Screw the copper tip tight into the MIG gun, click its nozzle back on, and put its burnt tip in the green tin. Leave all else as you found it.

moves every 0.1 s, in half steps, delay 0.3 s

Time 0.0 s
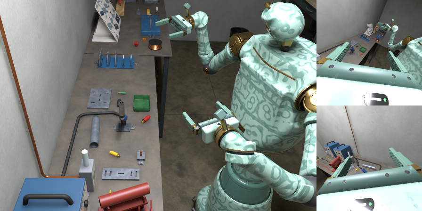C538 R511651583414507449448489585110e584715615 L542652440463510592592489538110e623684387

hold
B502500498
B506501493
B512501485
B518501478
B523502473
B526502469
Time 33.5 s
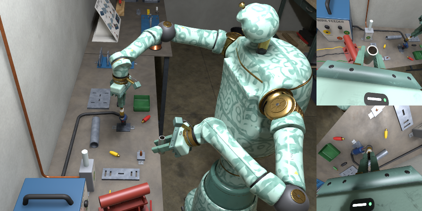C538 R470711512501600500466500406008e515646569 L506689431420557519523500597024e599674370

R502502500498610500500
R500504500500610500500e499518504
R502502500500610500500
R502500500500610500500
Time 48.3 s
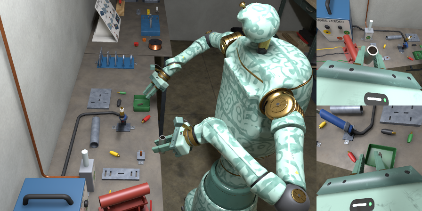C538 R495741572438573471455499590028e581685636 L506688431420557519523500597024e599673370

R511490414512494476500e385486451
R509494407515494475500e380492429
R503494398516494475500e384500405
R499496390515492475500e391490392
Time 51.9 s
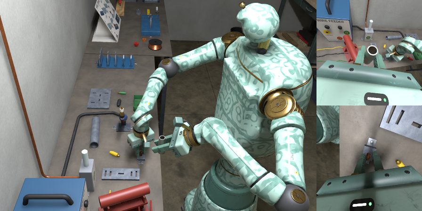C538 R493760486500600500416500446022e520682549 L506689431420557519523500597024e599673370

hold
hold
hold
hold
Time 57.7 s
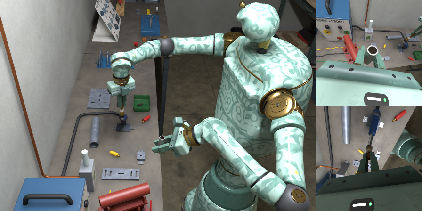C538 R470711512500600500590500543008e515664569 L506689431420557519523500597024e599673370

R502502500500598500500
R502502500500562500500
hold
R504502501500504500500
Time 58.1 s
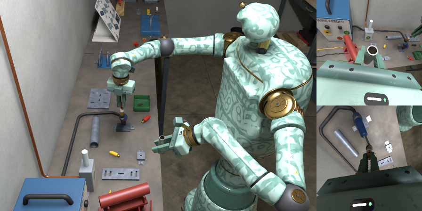C538 R470711512500600500595500469008e515664569 L506689431420557519523500597024e599673370

hold
hold
R504496501
R504492501
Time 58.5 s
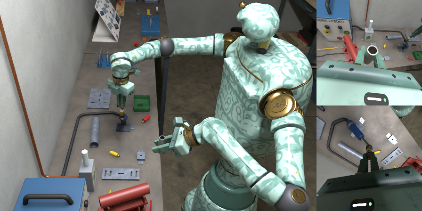C538 R469711512500600500582500443008e515665569 L506689431420557519523500597024e599673370

hold
R504490501
hold
hold
R504498501
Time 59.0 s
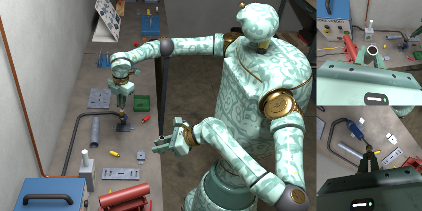C538 R469711512500600500582500443008e515665569 L506689431420557519523500597024e599673370

hold
hold
hold
R502498500
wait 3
R502496500500456500511
R504492501500410500500
R502494500500392500500
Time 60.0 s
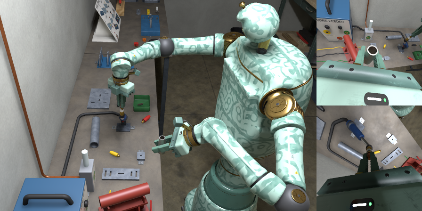C538 R469711512500600500582500443008e515665569 L506689431420557519523500597024e599673370

R502498500500392500500
R500500502500390500500
R500500502500390500500
R501500502500390500500
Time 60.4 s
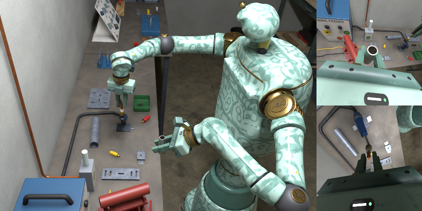C538 R470710512500600500600500492019e515661569 L506688431420557519523500597024e599673370

R502502500500392500500
R502500500500392500500
R500500500500390500500
R500500500500390500500
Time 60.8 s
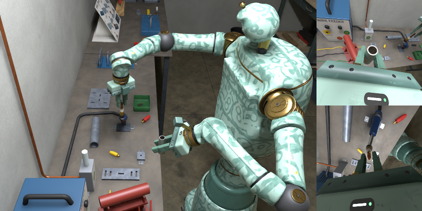C538 R470711512500600500575500566019e514658570 L506689431420557519523500597024e599673370

R502500500500390500500
R502500500500392500500
R500498500500392500500
R500498500500390500500e500496500
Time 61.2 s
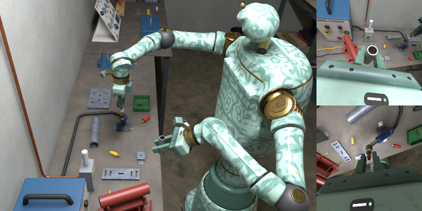C538 R470711512500600500504500600019e514654570 L506689431420557519523500597024e599673370

R502498500498390500500
R502500500498390500500
R500498500500392500500
R500498500500392500500
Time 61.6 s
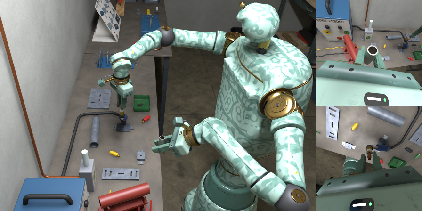C538 R470711512500600500431499572019e514652570 L506689431420557519523500597024e599673370

R502498500500390500500
R502498500500390500500
R501500502500392500500
R500500500500390500500
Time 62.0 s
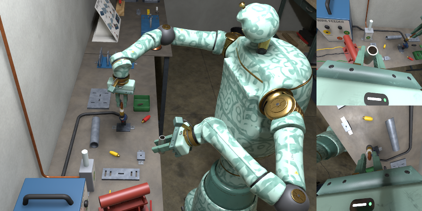C538 R470711512500600500400500501019e515650569 L506688431420557519523500597024e599674370

R500498500500390500500
R500498500500390500500
R502500500500398500500
R502498500500436500500
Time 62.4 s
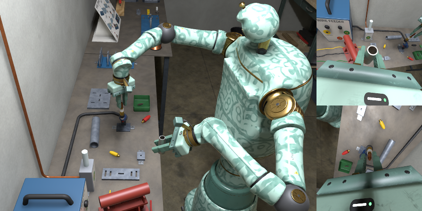C538 R470712512500600500430500428019e515647569 L506689431420557519523500597024e599674370

R502498500500476500500
hold
hold
R500500502500546500481
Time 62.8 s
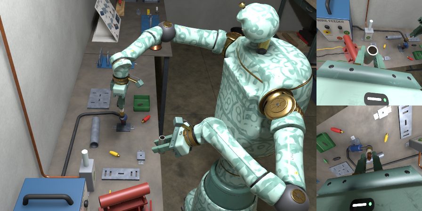C538 R470711512500600500491500400019e515646569 L506689431420557519523500597024e599674370

R500500502500590500500
R502498500500610500500
R502498500500610500500
R502500500500610500500
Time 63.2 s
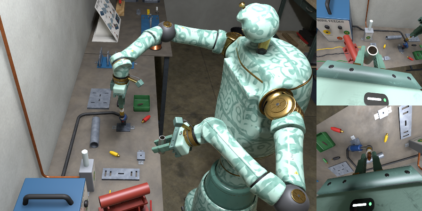C538 R470711512500600500481500402009e515646569 L506689431420557519523500597024e599674370

R502500500500610500500e500514502
R501500502500608500500
R501500502500608500500
R501500502500610500500
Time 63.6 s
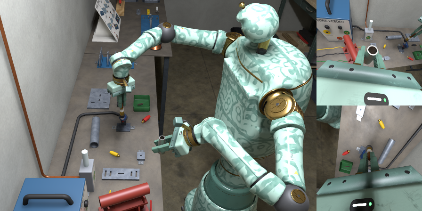C538 R470711512500600500416500446008e515647569 L506689431420557519523500597024e599674370

R502500500500610500500
R504500501500610500500
R504500501500608500500e499518504
R504500501500610500500
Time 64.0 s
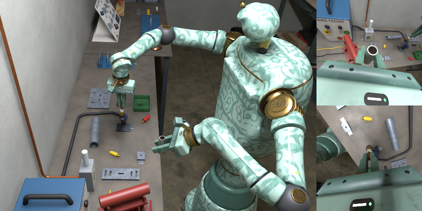C538 R470711512500600500403500523008e515650569 L506689431420557519523500597024e599673370

R504500501500610500500
R504500501500610500500
R504500501500610500500
R504500501500608500500
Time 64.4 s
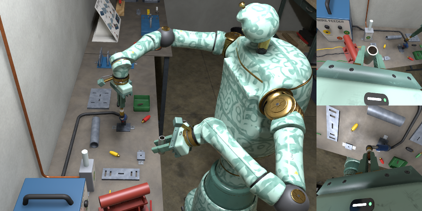C538 R470711512500600500449500586008e514653570 L506689431420557519523500597024e599674370

R504500501500610500500
R504500499500608500500
R504500499500608500500
R504500499500608500500e500522498
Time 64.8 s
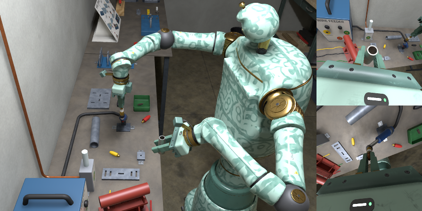C538 R469711512500600500527500596008e514655570 L506689431420557519523500597024e599673370

R504500499500610500500
R504500499500610500500
R504500499500610500500
R504500499500610500500
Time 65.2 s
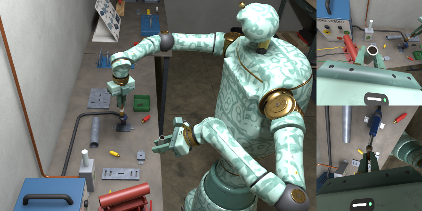C538 R470711512500600500588500548008e514659570 L506689431420557519523500597024e599673370

R502500499500602500500
R502500499500564500500
R502500499500524500500
hold
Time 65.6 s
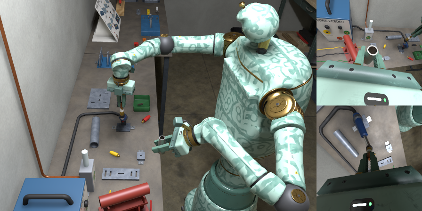C538 R470711513500600500595500469008e515663569 L506689431420557519523500597024e599673370

hold
R502500499500454500511
R502500499500410500500
R502500499500390500500
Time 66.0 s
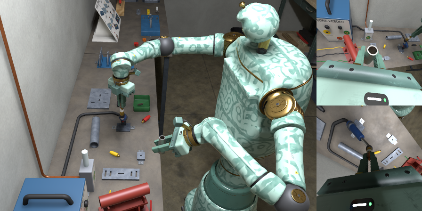C538 R470711513500600500582500443008e515664569 L506689431420557519523500597024e599673370

R501498502500390500500
R500498502500392500500
R500498500500390500500
R500498500500390500500e500490500
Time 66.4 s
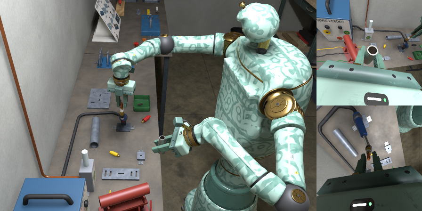C538 R470712512500600500600500492019e515661569 L506689431420557519523500597024e599673370

R502498500500392500500
R502498500500392500500
R500498500500390500500
R500500500500390500500
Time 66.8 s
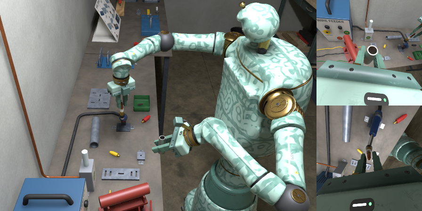C538 R470712512500600500575500566019e514658570 L506688431420557519523500597024e599673370

R500498500500390500500
R502498500500390500500
R502498500500390500500
R501498502500392500500
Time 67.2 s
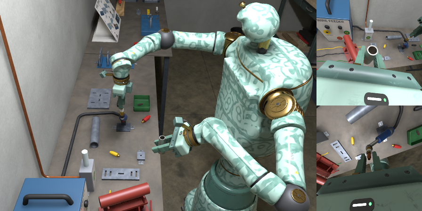C538 R470712512500600500514500599019e514655570 L506689431420557519523500597024e599673370

R500500500500392500500
R500498500500392500500
R500498500500390500500
R501498502500390500500
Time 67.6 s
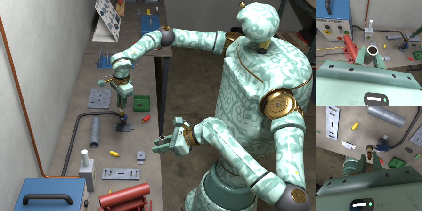C538 R470712512500600500431500572019e515651570 L506689431420557519523500597024e599673370

R500498500498390500500
R502500500500392498500
R500500500500392500500
R500498500500390500500
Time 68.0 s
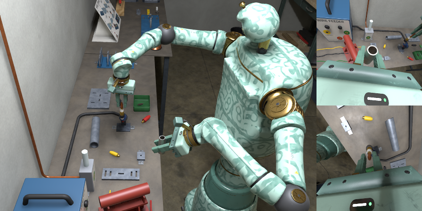C538 R470711512499600500400499500019e515649569 L506689431420557519523500597024e599673370

R501498502500390500500
R502498500500390500500
R502500500500398500500
R500500500500434500500
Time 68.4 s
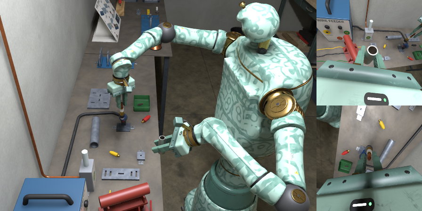C538 R470712512500600500430500428019e515647569 L506689431420557519523500597024e599673370

R500498500
hold
hold
R502500500500546500481e498512501
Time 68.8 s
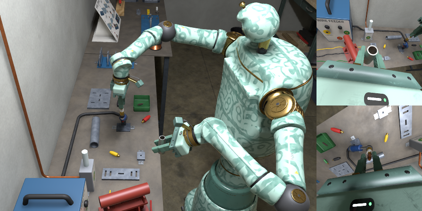C538 R470712512500600500491500400019e515645569 L506689431420557519523500597024e599673370

R502500500500590500500
R502500500500608500500
R502500500500608500500
R502500500500610500500
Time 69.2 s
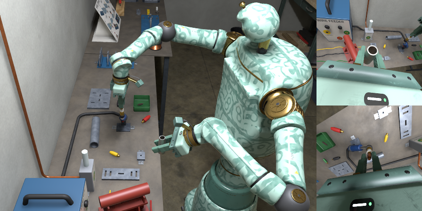C538 R470711512500600500481500402009e515646569 L506689431420557519523500597024e599673370

R502500500500610500500
R502500500500610500500
R501500502500610500500
R501500502500610500500
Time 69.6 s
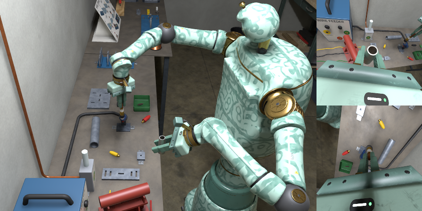C538 R470711512500600500416500445008e515648569 L506689431420557519523500597024e599673370

R502500500500610500500
R504500501500608500500
R504500501500608500500e499518504
R504500501500610500500
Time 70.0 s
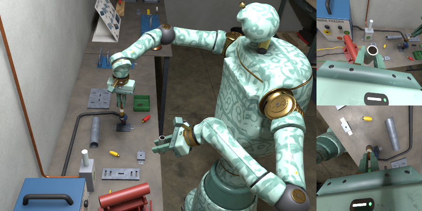C538 R470711512500600500403500523008e515650569 L506689431420557519523500597024e599673370

R504500501500610500500
R504500501500610500500
R504500501500610500500
R504500501500610500500
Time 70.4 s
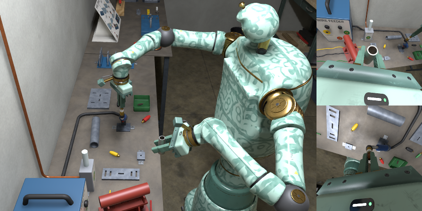C538 R470711512500600500449500586008e514653570 L506689431420557519523500597024e599674370

R504500501500610500500
R504500499500608500500
R504500499500608500500
R504500499500608500500e500524498
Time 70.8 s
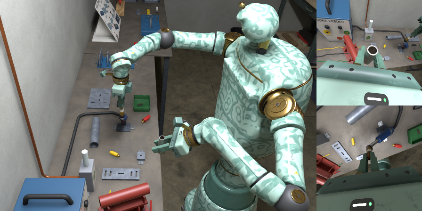C538 R470712512500600500527500596008e514655570 L506689431420557519523500597024e599674370

R504500499500608500500
R504500499500610500500
R504500499500610500500
R504500499500610500500
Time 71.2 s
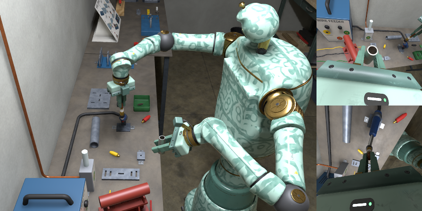C538 R470712512500600500588500548008e514659570 L506689431420557519523500597024e599674370

R502500499500602500500
R502500499500564500500
R502500499500524500500
hold
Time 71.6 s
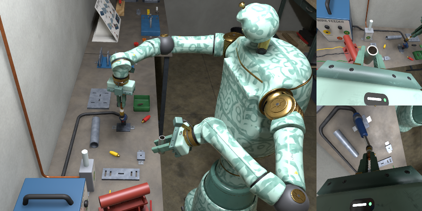C538 R470712513500600500595500469008e515662569 L506689431420557519523500597024e599674370

hold
R502500499500454500511
R502500499500410500500
R502500499500390500500
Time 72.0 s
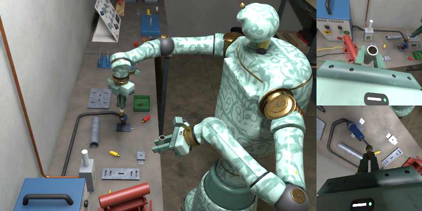C538 R470712513500600500582500443008e515664569 L506689431420557519523500597024e599674370

R501498502500390500500
R500498502500390500500
R500500500500390500500
R500498500500390500500
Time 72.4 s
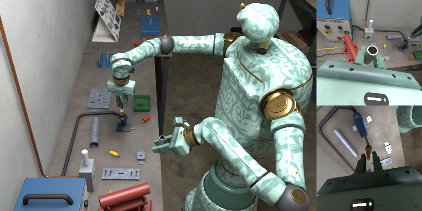C538 R470712512500600500600500492019e514661569 L506689431420557519523500597024e599674370

R502498500500392500500
R502498500500392500500
R500500500500390500500
R500498500500390500500
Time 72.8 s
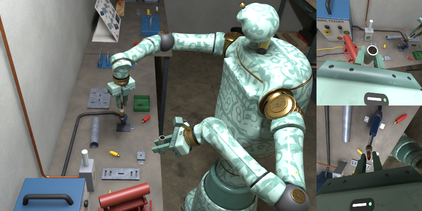C538 R470712512500600500575500567019e514657570 L506689431420557519523500597024e599674370

R502498500500390500500e500494500
R500498500500392500500
R500500502500392500500
R500498500500390500500
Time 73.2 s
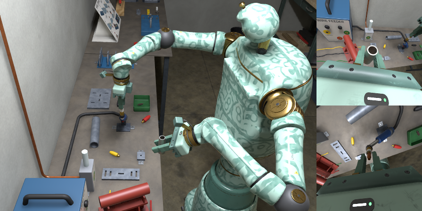C538 R470712512500600500504500600019e514654570 L506689431420557519523500597024e599674370

R502498500500390500500
R502498500500390500500
R500498502500392500500
R500500500500392498500
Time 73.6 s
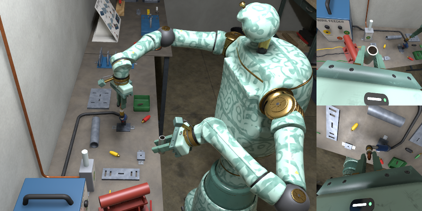C538 R470712512500600500431500572019e515652570 L506689431420557519523500597024e599673370

R500500500500390500500
R502498500500390500500
R502498500500390500500
R502498500500390500500
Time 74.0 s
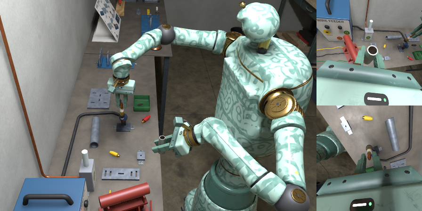C538 R470712512500600500400500500019e515649569 L506689431420557519523500597024e599673370

R500498500500390500500
R500500500500392500500
R502500500500400500500
R502498500500436498500
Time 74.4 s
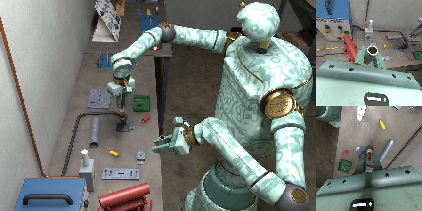C538 R470712512500600500431500428019e515647569 L506689431420557519523500597024e599673370

R500498502500476500500
R500498500500496500500
hold
hold
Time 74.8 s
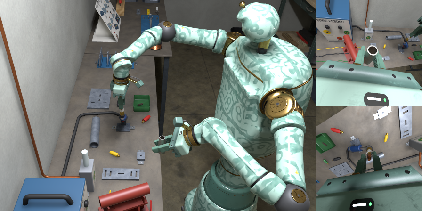C538 R470712512500600500490500400019e515645568 L506689431420557519523500597024e599673370

R502500500500544500481
R502500500500590500500
R502500500500608500500e499512504
R502500500500610500500
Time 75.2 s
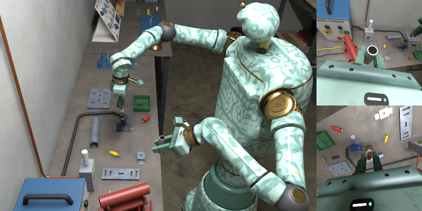C538 R470712512500600500492500400019e515645568 L506689431420557519523500597024e599673370

R502500500500610500500
R502500500500610500500
R502500500500610500500
R502500500500610500500
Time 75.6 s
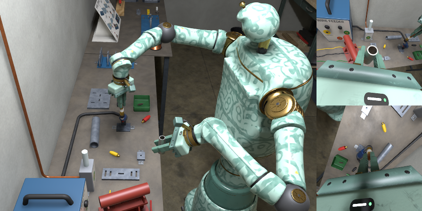C538 R470712512500600500429500430008e515647569 L506689431420557519523500597024e599673370

R502500500500608500500
R502500500500608500500e499518504
R504500501500610500500
R504500501500610500500
